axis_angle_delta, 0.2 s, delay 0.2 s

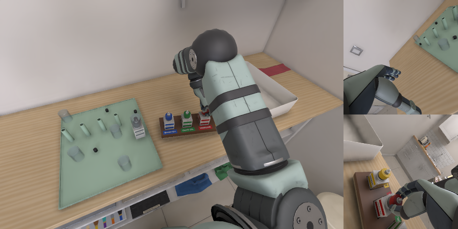R 428 -411 103, 0 0 -100, -100 -3 0, 21, tips 15 22 104, 19 57 105, 5 55 105, -8 36 47. L 457 326 204, 0 0 -100, -100 0 0, 81, tips 13 10 103, 18 -89 104, 3 -89 105, -11 -90 102. Base. Head -33 48. Camera 120 -43 598, 56 -36 -75, -54 -84 0

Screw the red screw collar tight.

right position: 0.0 -0.2 -0.1; gripper: 0.6; thumb: 0.1 1.7 -0.6; index: -0.1 -0.9 -0.2; middle: 0.0 -0.6 -0.3; ring: 0.0 0.0 0.0
left position: 0.0 0.0 0.0
base: 0.0 0.0 0.0
